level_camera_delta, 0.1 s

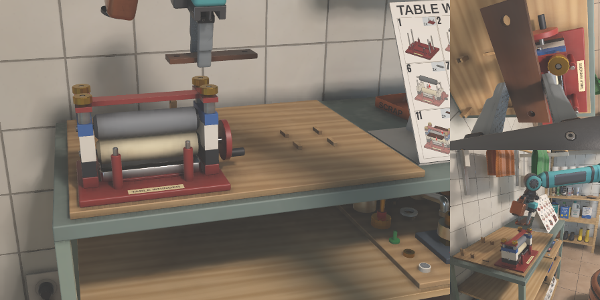R -40 176 907, -5 97 22, 25 23 -94, 42. Camera 1149, 0 35 94, 100 1 0

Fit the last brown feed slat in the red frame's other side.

R449493445500500500497
